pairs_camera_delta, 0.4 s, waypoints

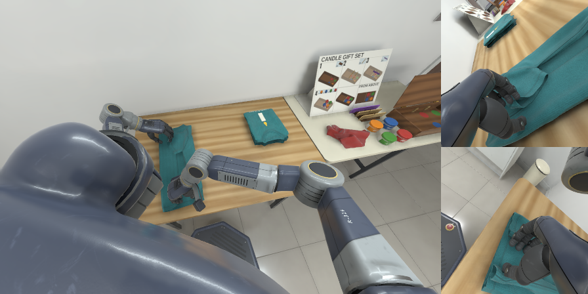R -135 199 593, 14 54 83, -97 25 0, 30, tips 15 24 124, 21 70 126, 4 69 125, -12 69 121, -27 72 109. L -271 -32 743, 16 52 84, -97 26 2, 31, tips 15 -24 124, 21 -69 125, 4 -70 125, -13 -70 121, -27 -72 109. Base. Head 30 56. Camera 1434, 0 -56 -83

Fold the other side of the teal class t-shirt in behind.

R: position x=-16 y=-5 z=-11 rotation rx=-1.3 ry=-5.9 rz=+4.1 thumb thumb_x=+0 thumb_y=+0 thumb_z=+0 index index_x=+0 index_y=+1 index_z=-1 middle middle_x=-1 middle_y=+1 middle_z=+0 ring ring_x=-1 ring_y=+0 ring_z=+1 little little_x=-1 little_y=+0 little_z=+0 | L: position x=-22 y=+0 z=-9 rotation rx=-1.5 ry=-5.5 rz=+3.6 grip=+1 thumb thumb_x=+0 thumb_y=+1 thumb_z=+0 index index_x=+0 index_y=+0 index_z=+0 middle middle_x=+0 middle_y=-1 middle_z=+0 ring ring_x=+0 ring_y=+0 ring_z=+0 little little_x=+0 little_y=+0 little_z=+0 | base forward=+0 left=+0 turn_left=+0.0 | head pan=-0.1 tilt=+0.0
